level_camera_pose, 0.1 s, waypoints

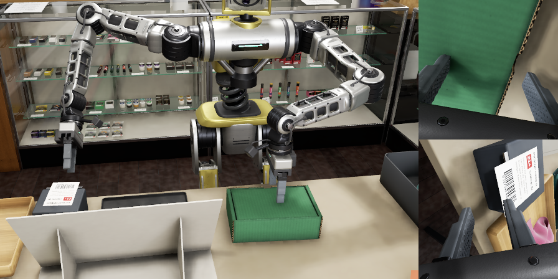R -411 721 1177, 3 69 -73, 2 -73 -69, 36. L 190 737 1087, 0 100 -5, -9 5 100, 87. Base. Camera 818, 0 47 88, 100 0 0
R397680544503569427502427431036 L548684522500600495491505600087 B500500500

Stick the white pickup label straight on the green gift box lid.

R397684536505559419504419441036 L548685522500600496492504600086
